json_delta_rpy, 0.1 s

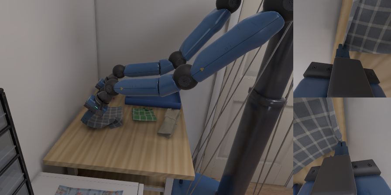R 740 -164 66, 63 2 -78, 78 -1 63, 3. L 741 42 65, 62 -3 -78, -78 -1 -62, 2. Base. Camera 480 828 583, -3 -90 -44, -100 0 6

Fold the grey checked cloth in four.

{"right": {"position": {"x": -8.3, "y": -0.2, "z": 8.2}, "rotation": {"roll": -0.1, "pitch": 0.6, "yaw": 0.0}, "grip": 0.04}, "left": {"position": {"x": -8.2, "y": 0.0, "z": 8.9}, "rotation": {"roll": 0.1, "pitch": 0.5, "yaw": 0.0}, "grip": 0.04}}
